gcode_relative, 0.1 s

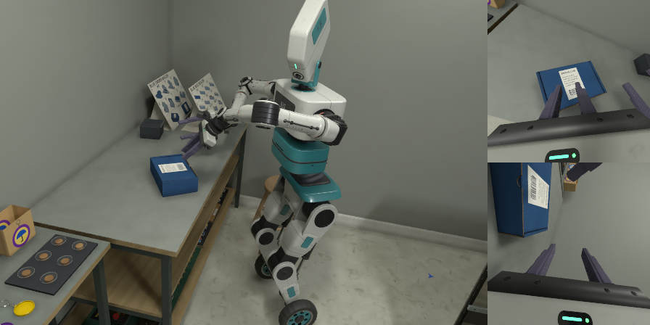R 528 -260 991, 98 13 -14, 14 2 99, 67. L 542 -65 965, 57 -31 -76, -10 -94 31, 34. Base. Camera 768 1313 1663, -30 -84 -46, -95 29 9

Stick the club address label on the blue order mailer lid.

T1 G91 G1 X0.0 Y0.0 Z0.0 A0.0 B0.0 C0.0 S70.4
T2 G91 G1 X-1.7 Y12.1 Z11.7 A0.2 B0.3 C-0.1 S70.0
